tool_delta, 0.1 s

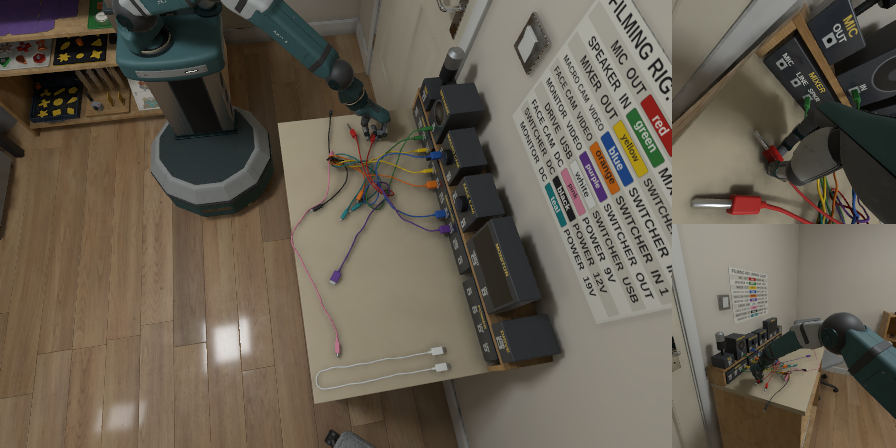R 148 980 687, -2 97 -24, 100 0 -7, 3, tips 15 34 125, 15 61 126, 7 43 74. Base. Camera 996, 3 92 38, 100 -4 0

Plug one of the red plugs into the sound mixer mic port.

R500500501500500500497t502516494i503483493m500500497 B500500500
